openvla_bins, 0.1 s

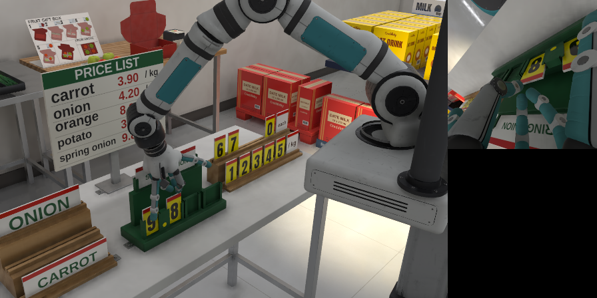R -135 105 1310, 25 70 67, -72 -33 61, 10, tips 0 -11 147, 109 -35 133, 8 11 147, -9 11 147, -105 -34 135. Base. Camera 809, 2 -90 -43

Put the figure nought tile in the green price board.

140 119 136 128 128 128 29 128 128 128 129 128 127 128 128 128 128 128 128 126 127 127 128 128 128
